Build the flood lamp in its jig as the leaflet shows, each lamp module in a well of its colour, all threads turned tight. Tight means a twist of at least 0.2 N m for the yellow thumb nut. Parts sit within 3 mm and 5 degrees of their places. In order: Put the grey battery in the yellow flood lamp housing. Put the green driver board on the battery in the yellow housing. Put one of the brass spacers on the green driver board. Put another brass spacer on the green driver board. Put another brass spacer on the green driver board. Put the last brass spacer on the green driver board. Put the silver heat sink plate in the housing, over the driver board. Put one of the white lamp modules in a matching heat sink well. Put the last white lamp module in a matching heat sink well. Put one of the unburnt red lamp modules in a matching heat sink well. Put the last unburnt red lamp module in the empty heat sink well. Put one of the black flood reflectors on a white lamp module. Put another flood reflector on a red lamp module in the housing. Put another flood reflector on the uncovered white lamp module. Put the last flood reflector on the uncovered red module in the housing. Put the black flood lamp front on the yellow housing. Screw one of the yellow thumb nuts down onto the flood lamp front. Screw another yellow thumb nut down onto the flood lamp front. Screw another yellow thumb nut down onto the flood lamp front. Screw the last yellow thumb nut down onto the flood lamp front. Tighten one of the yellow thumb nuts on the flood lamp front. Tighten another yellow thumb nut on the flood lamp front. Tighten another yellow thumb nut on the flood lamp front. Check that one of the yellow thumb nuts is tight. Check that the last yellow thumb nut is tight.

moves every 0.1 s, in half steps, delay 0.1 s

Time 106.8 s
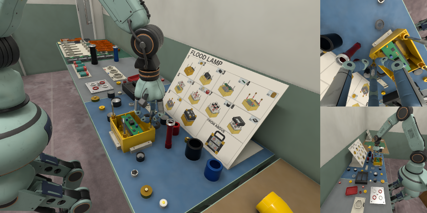C532 R499588371506600500422504562009t500489646i510506646m489506646e435464382

R500524500
R500512500
R500504500
hold
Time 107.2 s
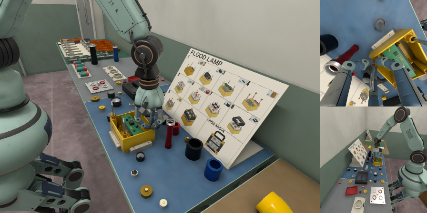C532 R499594371506600500422504562008t500489646i510506646m489506646e438467381

hold
Rt500505498i494497497m506497497
R500500500t500499500i499500500m501500500
Rt500498500i502501500m498501500
Rt500496500i504502500m497502500
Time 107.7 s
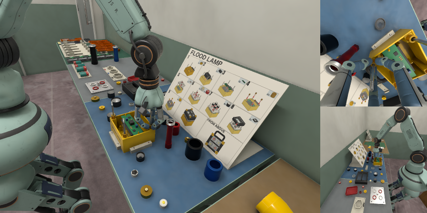C532 R499594371506600500422504562011t500487646i511507646m488507646e438467382

Rt500496500i504502500m496502500
hold
Rt500497500i503501500m498501500
Rt500498500i502501500m499501500
R500498500t500498500
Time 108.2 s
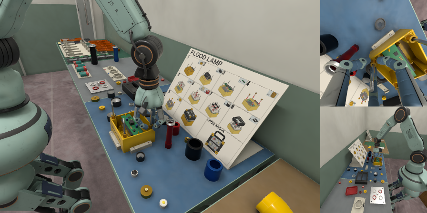C532 R499594371506600500422504562020t500483646i515509646m484509646e438467381

hold
R500486500
R500464500
R500440500
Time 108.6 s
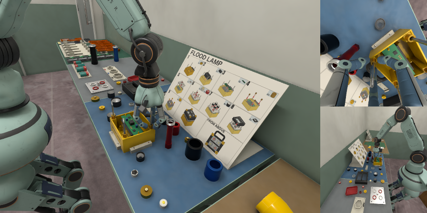C532 R499592371506600500422504562022t500481646i516509646m483509646e437466382

R500422500
R500424500
R498444500
R491464511
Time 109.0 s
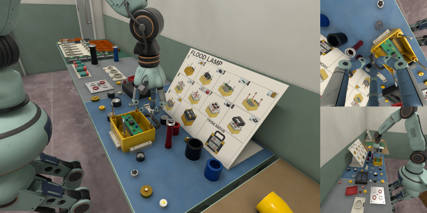C532 R499576371506600500422505562022t500481646i516509646m483509646e429460382

R478478530
R460486553
R441492576
R429496593
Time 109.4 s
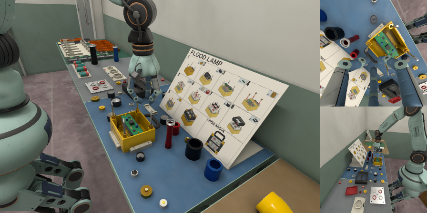C532 R492572380506600500422505563022t500481646i516509646m483509646e422456385

R425498600500498502500
R423500600500498504500
R423500600
R423500602
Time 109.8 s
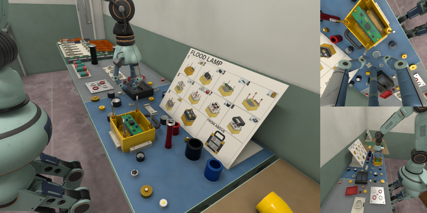C532 R476571402505600499422505562022t500481646i516509646m483509646e410451390

R421500604502498504500
R421500602
R423502602500498504500
R421506604
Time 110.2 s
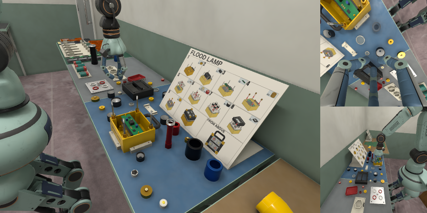C532 R459571424504600499421504561022t500481646i516509646m483509646e402449393

R425512604502498504500
R423520602
R425528600502500504500
R427540600502500504500
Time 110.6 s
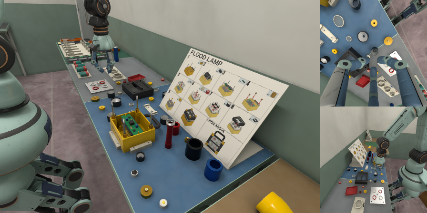C532 R443574447503600499420503560022t500481646i516509646m483509646e401450398

R431554595502498504500
R434562589
R440564581
R453558564500500502500
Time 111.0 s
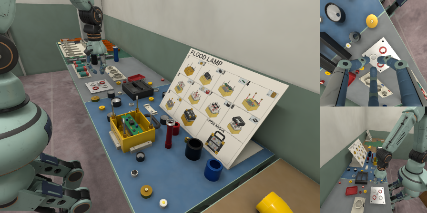C532 R428586467502600500420501560022t500481646i516509646m483509646e405455414

R469552542
R486536521502498502500
R495516508
hold
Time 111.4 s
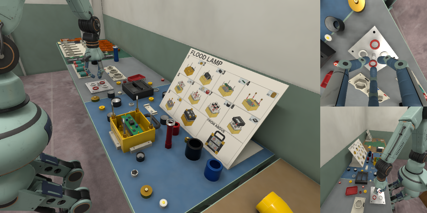C532 R422595475501600500419501559022t500481646i516509646m483509646e406462426

hold
hold
hold
R502524504500502500500
R503546508
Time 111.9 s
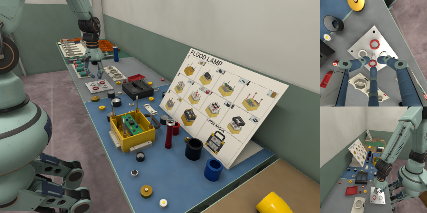C532 R422595475500600500419500559022t500481646i516509646m483509646e406462426

R502550506
R500542502
R500524500
hold
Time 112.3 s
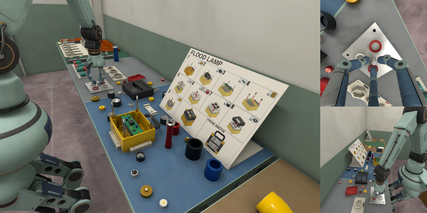C532 R422605476500600500420500560022t500481646i516509646m483509646e409468433

hold
hold
Rt500505500i496498500m503498500
hold
Rm503498500
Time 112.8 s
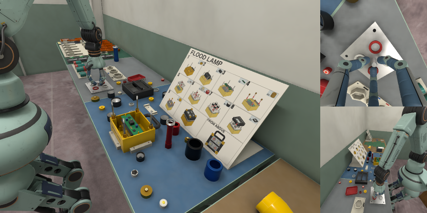C532 R422606476500600500420500560019t500483646i515509646m484509646e409468433

Rt500505500i496498500m504498500
Rt500504500i501500500
Rt500504500i501500500m504498500
Rt500499500m504498500
Rt500510495i486492493m512493493
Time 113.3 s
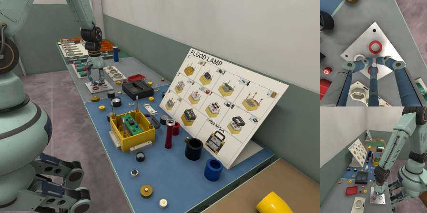C532 R422606476500600500420500560012t500488647i514508647m488507647e409468433

Rt500516491i479488488m518490488
Rt500514493i483490490m514492490
R500488498t500514492i482490489m516491489
R502468496t500516491i481489488m518490488
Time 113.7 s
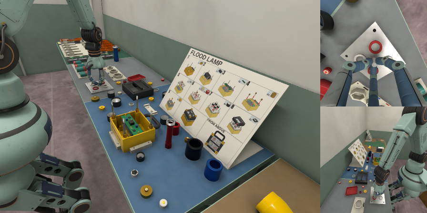C532 R422606476500600500420500560009t500489646i512507646m490506646e409469433

R513448481i480488487m519489487
R527436460t500518490i478487485m521488485
R542428439500502502500t500519488i476486483m523487483
R551422426t500520488i475485482m523486482
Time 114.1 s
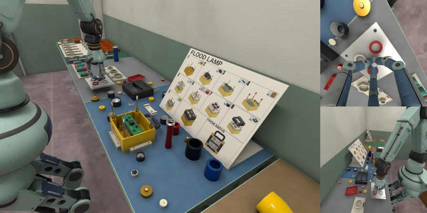C532 R426594470500600500420500560008t500490646i512507646m490505646e408462425

R554420420498502500500
R556422418t500519488i476485482
R558426414
R562430409498502500500
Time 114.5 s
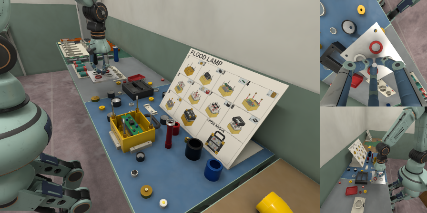C532 R438578452500600500421500561008t500490646i512507646m490505646e404452406

R563442407
R565456405498502498500
R569470401
R572486394498502498500i476484482
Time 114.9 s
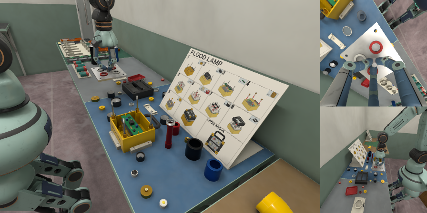C532 R452566431500600500421500562008t500490646i512507646m490505646e398448393

R571498399
R567502405
R562502411
R556502418
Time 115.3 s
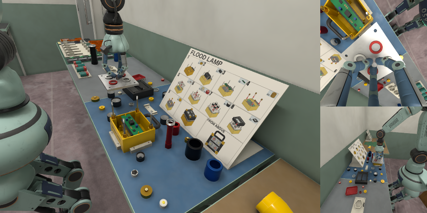C532 R466566409500600500422500562008t500490646i512507646m490505646e400448391

R554502422
R552504422
R547504430
R540504445
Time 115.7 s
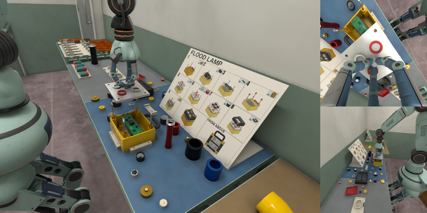C532 R477567392500600500422500562008t500490646i512507646m490505646e408450389

R526502466
R509500485
R502498496
hold
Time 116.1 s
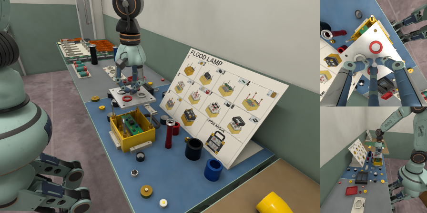C532 R482567385500600499422500562008t500490646i512507646m490505645e413452387

R500498500500502500500
hold
hold
hold
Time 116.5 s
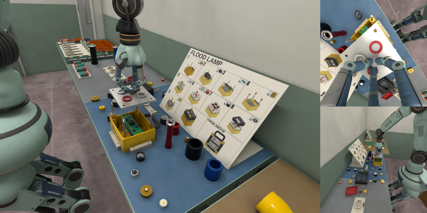C532 R482567385500600499422500563008t500490646i512507646m490505646e413452387

R502500478498498500500
R503502458498496502500
R503508460
R502512476
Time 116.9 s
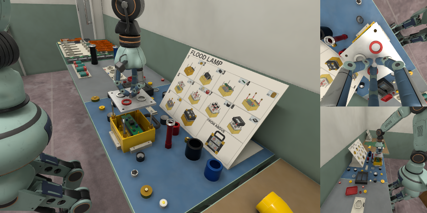C532 R482568379499600499421500562008t500490646i512507646m490505645e414452386

R499516490
R500516498498498500500
R500514500i476483482m523486482
R500512500
